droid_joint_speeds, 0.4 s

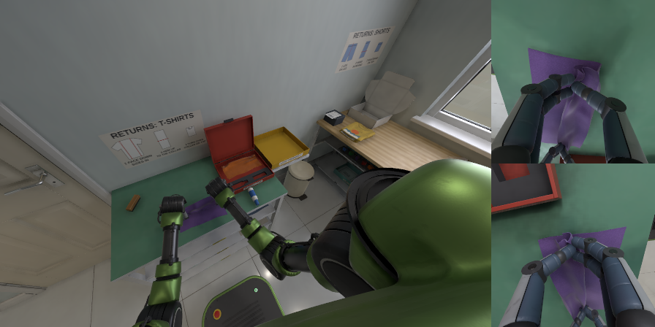R joints -17 9 95 -14 -66 -158, 568 -94 806, 0 0 -100, -100 5 0, 0, tips 0 -5 143, 12 6 146, -12 4 145. L joints -18 8 95 -16 -66 -156, 565 96 806, 0 0 -100, 100 9 0, 0, tips 0 6 143, 12 -7 145, -12 -7 144. Torso joints 612. Base. Camera 104 -34 1615, 60 -29 -75, -43 -90 0

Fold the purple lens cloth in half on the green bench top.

[0.00, 0.00, -0.01, 0.00, 0.00, 0.00, 0.94, 0.000, -0.023, 0.006, 0.000, 0.018, 0.005, 0.000, 0.016, 0.005, 0.00, 0.00, 0.00, 0.00, 0.00, 0.00, 0.95, 0.000, 0.019, 0.009, 0.000, -0.016, 0.006, 0.000, -0.013, 0.005, 0.000, 0.000, 0.000, 0.000]
